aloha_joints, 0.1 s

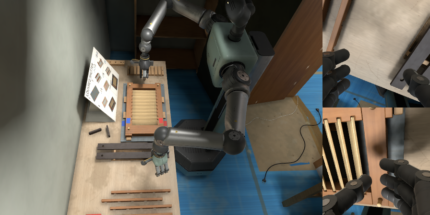R joints 101 37 -117 106 -58 7 -111, 507 -138 117, 0 19 -98, -1 -98 -19, 10, tips 0 -15 145, 23 14 147, 0 13 146, -23 13 147. L joints 106 76 -115 97 -80 3 -138, 454 505 135, 0 -1 -100, 36 -93 0, 72, tips 0 46 145, 23 -44 147, 0 -44 146, -23 -44 147. Torso joints 771. Base. Camera 565 969 1289, -11 -58 -81, -99 7 9
[1.846, 1.331, -2.013, 1.694, -1.388, 0.049, -2.416, 0.57, 0.000, 0.046, 0.145, 0.023, -0.044, 0.147, 0.000, -0.044, 0.146, -0.023, -0.044, 0.147, 1.769, 0.645, -2.037, 1.856, -1.015, 0.123, -1.936, 0.08, 0.000, -0.015, 0.145, 0.023, 0.014, 0.147, 0.000, 0.013, 0.146, -0.023, 0.013, 0.147, 0.771, 0.000, 0.000, 0.000]

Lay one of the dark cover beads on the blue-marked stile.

[1.848, 1.332, -2.013, 1.698, -1.390, 0.048, -2.414, 0.57, 0.000, 0.047, 0.145, 0.023, -0.045, 0.147, 0.000, -0.044, 0.147, -0.023, -0.045, 0.147, 1.818, 0.535, -2.049, 1.838, -1.144, 0.119, -1.858, 0.09, 0.000, -0.016, 0.145, 0.023, 0.014, 0.147, 0.000, 0.013, 0.146, -0.023, 0.013, 0.147, 0.771, 0.000, 0.000, 0.000]
